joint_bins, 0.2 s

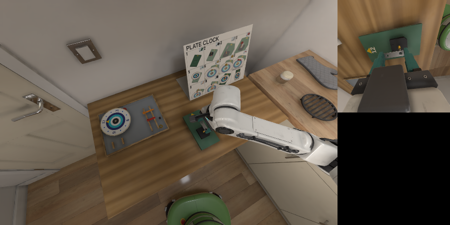R joints 76 56 -117 137 48 -99 140, 653 -20 80, 0 0 -100, -96 -26 0, 54. Torso joints 598. Base. Head -10 64. Camera 503 184 597, 43 -8 -90, -17 -98 0

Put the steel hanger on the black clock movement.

129 127 125 126 126 130 127 121 128 128 128 128 128 128
